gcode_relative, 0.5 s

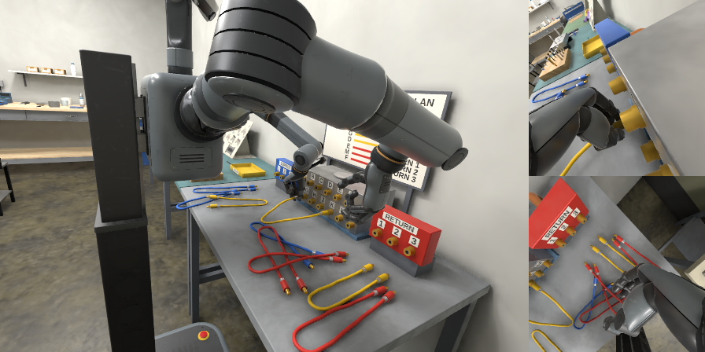R 367 -328 1057, -8 86 -50, 5 -49 -87, 47, tips 17 15 124, 26 78 125, 6 79 124, -13 40 67. L 543 92 870, 21 -15 -97, 8 -98 17, 6, tips 16 -37 123, 25 -62 126, 6 -58 125, -14 -43 56. Base. Camera -92 -737 1279, 46 83 -30, 88 -46 8

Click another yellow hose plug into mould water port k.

T1 G91 G1 X0.0 Y0.0 Z0.0 A0.0 B0.0 C0.0 S47.5
T2 G91 G1 X2.4 Y4.5 Z-0.7 A-2.5 B-0.1 C0.1 S0.0
M100 (base) 0.2 0.0 -0.1
